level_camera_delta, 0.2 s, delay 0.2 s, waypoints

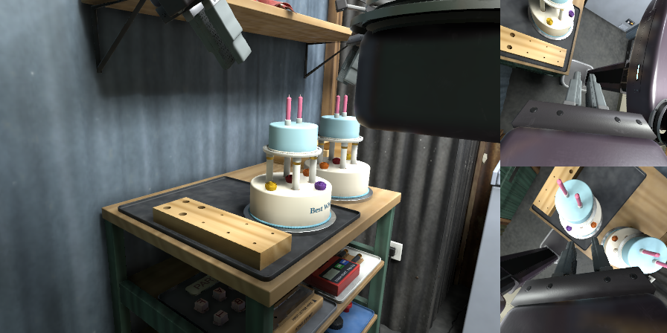R 221 -7 801, -41 91 -7, -14 1 99, 30. L -23 -32 466, 53 80 30, 76 -29 -57, 14. Base. Camera 323, 0 25 97, 100 -2 0

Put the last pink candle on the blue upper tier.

done
